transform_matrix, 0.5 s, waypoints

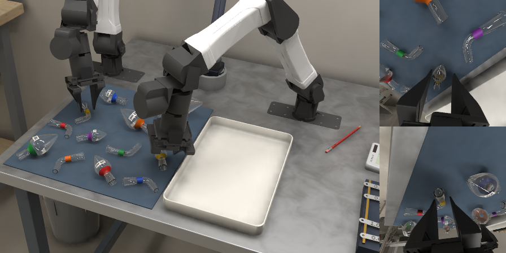R 296 -249 19, 27 29 -92, -70 71 1, 31. L 390 15 24, 8 -11 -99, -50 86 -13, 47. Camera 1228 365 738, -77 -26 -58, -35 94 4
right matrix: -0.655 -0.704 0.274 0.296 -0.642 0.710 0.290 -0.249 -0.398 0.014 -0.917 0.019; gripper: 0.031
left matrix: -0.864 -0.497 0.078 0.390 -0.503 0.857 -0.110 0.015 -0.012 -0.135 -0.991 0.024; gripper: 0.047

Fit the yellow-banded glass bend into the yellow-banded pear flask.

right matrix: -0.653 -0.701 0.286 0.299 -0.638 0.713 0.291 -0.249 -0.408 0.007 -0.913 0.014
left matrix: -0.864 -0.495 0.088 0.392 -0.503 0.856 -0.121 0.013 -0.016 -0.149 -0.989 0.016
